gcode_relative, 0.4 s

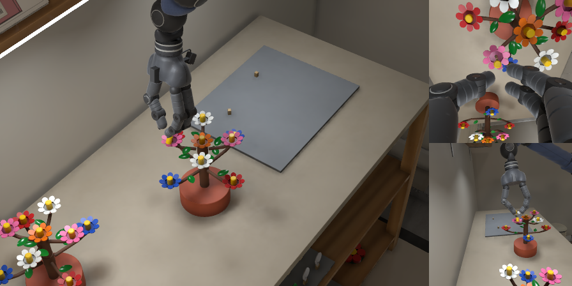R 862 101 267, -3 26 -96, -93 35 12, 15, tips 0 -20 177, 15 18 178, -15 18 178. Base. Camera 306 1153 1390, 27 -65 -71, -93 -36 -3

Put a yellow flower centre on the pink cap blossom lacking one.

G91 G1 X0.2 Y-5.5 Z0.0 A5.8 B0.0 C-9.0 S15.7
